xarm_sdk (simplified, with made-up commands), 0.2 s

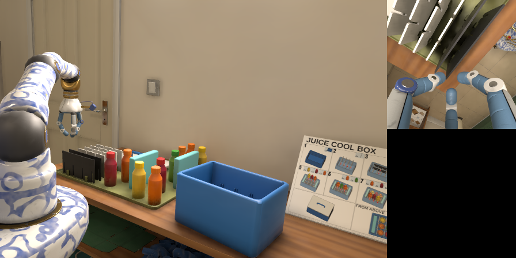R 546 414 187, 0 1 -100, -100 -2 0, 22, tips 0 -19 147, 17 9 147, -17 10 147. Base. Camera -321 -607 493, 87 44 -20, 46 -88 6
arm.set_servo_cartesian([546.4, 413.6, 187.5, -179.9, 0.4, -88.7])
arm.set_gripper_position(133)
arm.move_thumb(0.0, -19.2, 146.5)
arm.move_index(16.5, 9.5, 146.5)
arm.move_middle(-16.5, 9.5, 146.6)
base.move(0.0, 0.0, 0.0)

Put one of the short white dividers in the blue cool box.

arm.set_servo_cartesian([546.4, 413.5, 187.4, -179.9, 0.5, -88.7])
arm.set_gripper_position(136)
arm.move_thumb(0.0, -19.3, 146.5)
arm.move_index(16.8, 9.7, 146.7)
arm.move_middle(-16.8, 9.8, 146.7)
base.move(34.6, -1.8, -1.2)
